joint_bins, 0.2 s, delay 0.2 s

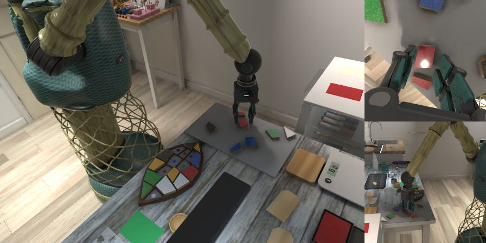R joints 134 -12 4 97 9 -36 79, 772 -79 51, 0 0 -100, -96 -27 0, 42. Torso joints 531. Camera 868 -811 668, -34 68 -65, 93 36 -10

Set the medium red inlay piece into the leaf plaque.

126 128 128 127 128 129 128 95 128
